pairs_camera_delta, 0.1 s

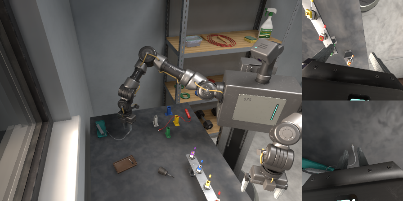R -149 179 1346, 0 81 59, 85 31 -43, 28. L 423 356 816, 1 81 58, 97 14 -20, 110. Base. Camera 975, -1 -81 -58

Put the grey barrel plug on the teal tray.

R: position x=+0 y=+2 z=+2 rotation rx=-0.2 ry=+0.2 rz=+0.1 | L: position x=+0 y=+0 z=+0 | base forward=+0 left=+0 turn_left=+0.0
